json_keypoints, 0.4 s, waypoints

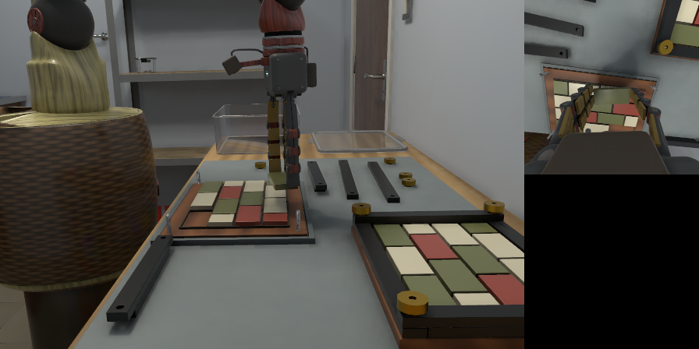R 383 -423 91, 1 0 -100, -14 -99 0, 75. Camera 140 -1132 268, 26 93 -24, 96 -28 -3
{"arm": {"points": [381.2, -422.3, 211.3, 389.7, -375.9, 91.2, 376.2, -469.7, 91.5]}}

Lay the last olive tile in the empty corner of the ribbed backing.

{"arm": {"points": [282.5, -427.4, 207.8, 293.5, -388.3, 87.6, 272.6, -468.1, 88.0]}}
